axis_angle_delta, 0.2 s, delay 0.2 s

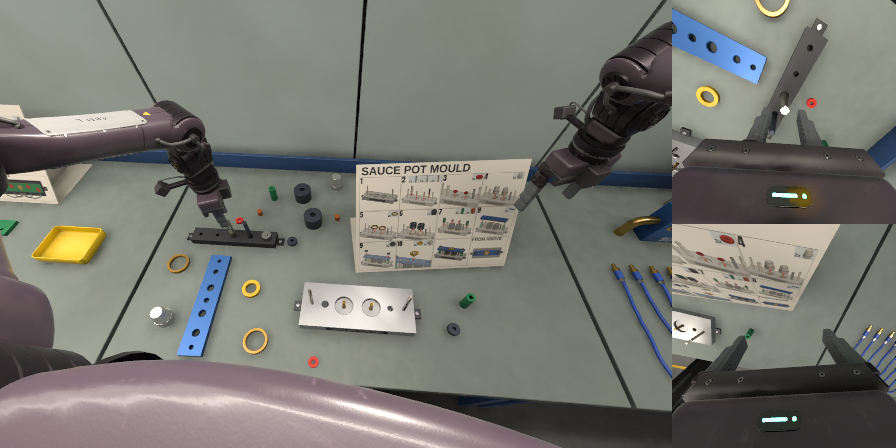R 599 -330 1133, 0 0 -100, 48 -88 0, 110. L 508 409 980, 0 0 -100, 86 50 0, 38. Base. Camera 129 16 1579, 57 12 -81, 21 -98 0

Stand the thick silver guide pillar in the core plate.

right position: 0.0 0.0 0.0
left position: 0.0 0.0 -2.1
base: 0.0 0.0 0.0
